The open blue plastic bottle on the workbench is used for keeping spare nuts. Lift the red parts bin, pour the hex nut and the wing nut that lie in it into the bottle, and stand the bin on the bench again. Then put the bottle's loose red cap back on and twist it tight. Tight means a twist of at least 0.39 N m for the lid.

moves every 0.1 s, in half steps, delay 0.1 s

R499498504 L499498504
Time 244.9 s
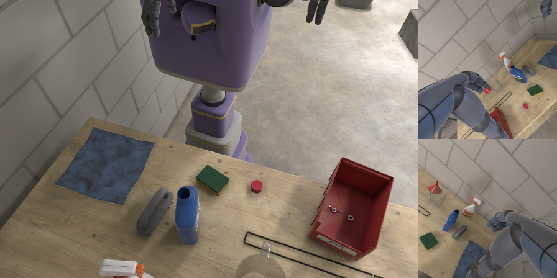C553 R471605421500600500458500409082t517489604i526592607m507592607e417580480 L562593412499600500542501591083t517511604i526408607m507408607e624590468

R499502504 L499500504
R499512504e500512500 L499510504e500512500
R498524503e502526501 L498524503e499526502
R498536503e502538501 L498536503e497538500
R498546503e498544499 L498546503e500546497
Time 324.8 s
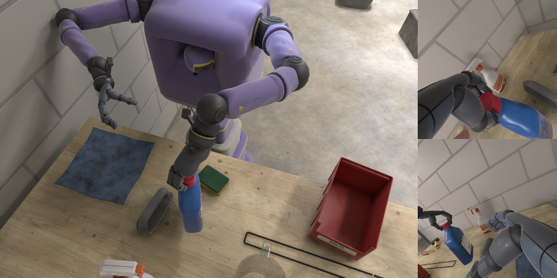C553 R431676409582536455452500412082t517489604i526592606m507592606e365658512 L483671344502600495562503578034t517484606i526435607m507434607e555642410

L518530461
L512516481498502499500
hold
L502496504
hold
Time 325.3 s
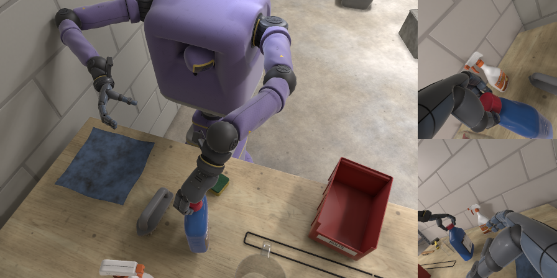C553 R431676409582536455452500412082t517489604i526592606m507592606e365658512 L487678333502600494567503574034t517484606i526435607m507434607e548647409

hold
hold
hold
L501496506
hold
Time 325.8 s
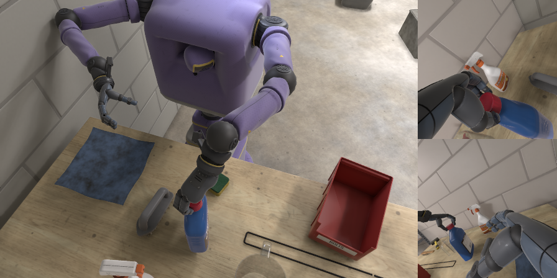C553 R431676409582536455452500412082t517489604i526592606m507592606e365658512 L487678333502600494567503574034t517484606i526435607m507434607e548647409

hold
L501508506499500502500
L501520506
L501526506
L502522504
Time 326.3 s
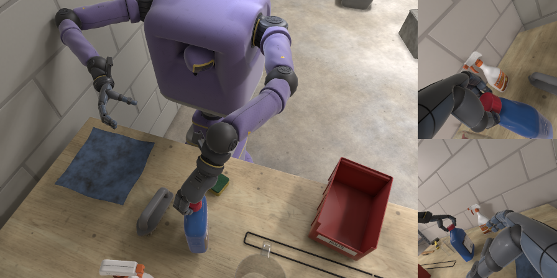C553 R431676409582536455452500412082t517489604i526592606m507592606e365658512 L487680334502600493567504574034t517484606i526435607m507434607e550649409

L502518504
L502512504
L502508504
L502506504t503472491i500521493m500512497
Lt501490498i500507498m500504499
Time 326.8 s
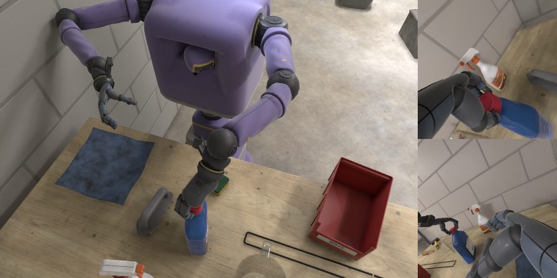C553 R431676409582536455452500412082t517489604i526592606m507592606e365658512 L487685334502600493567504574034t517484606i526435607m507434607e551651409

L500500503t500501500i500499500m500499500
Lt500503500i500497500m500497500
R500498503 Lt500504500i500495500m500495500
Lt500517499i500483500m500483500
L502498504t500518499i500483500m500482500
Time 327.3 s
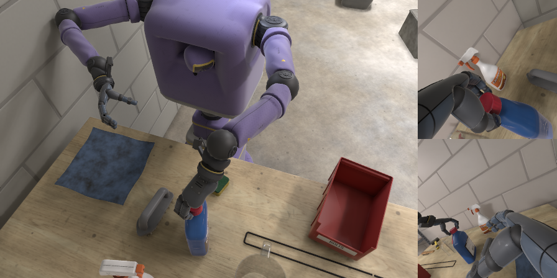C553 R431676409582536455452500412082t517489604i526592606m507592606e365658512 L487686333502600493567504574040t517488606i526432607m507432607e551652409

Lt500512500i500491500m500491500
Lt500503500
hold
L502494504t500504500i500494500m500494500
Re501500496 L502478504e493486502
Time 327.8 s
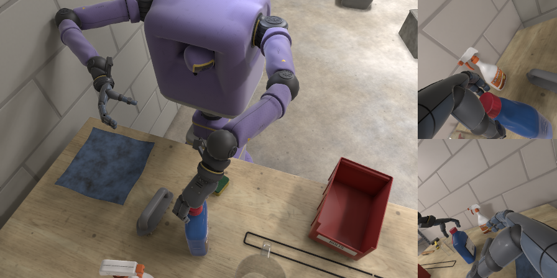C553 R431676409582536455452500412082t517489604i526592606m507592606e365658512 L487686334502600493567504574068t517502605i526418607m507418607e551652409

L502456507t500505500e489474504
L502434517
L502420530
L505424549
L507434563
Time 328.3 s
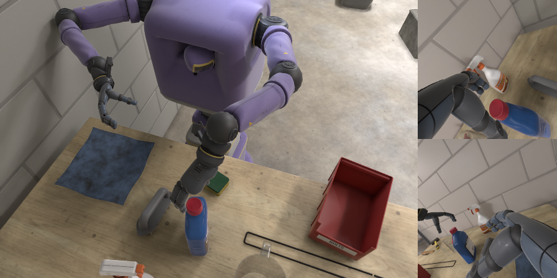C553 R431676409582536455452500412082t517489604i526592606m507592606e365657512 L487671338502600493567504574080t517508605i526412607m507412607e552645410

L508452559
L505466546
L503482525500500500500
L503492510
hold
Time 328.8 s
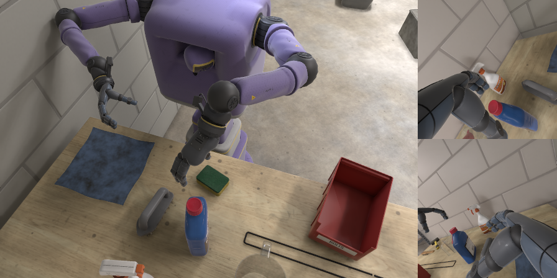C553 R431676409582536455452500412082t517489604i526592606m507592606e365657512 L488662349502600493567504574080t517508605i526412607m507412607e561639411

hold
hold
hold
hold
hold
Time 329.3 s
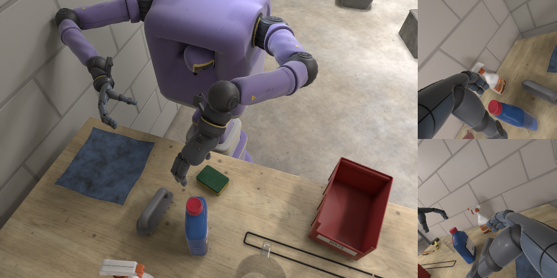C553 R431676409582536455452500412082t517489604i526592606m507592606e365657512 L488662349502600493567504574080t517508605i526412607m507412607e561639411

hold
hold
hold
hold
hold
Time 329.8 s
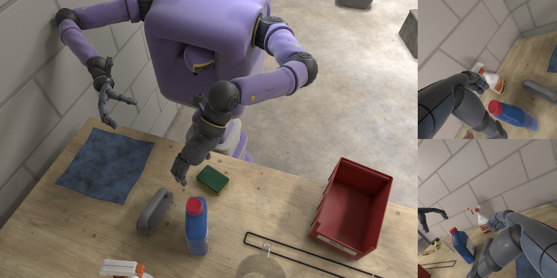C553 R431676409582536455452500412082t517489604i526592606m507592606e365657512 L488662349502600493567504574080t517508605i526412607m507412607e561639411

done
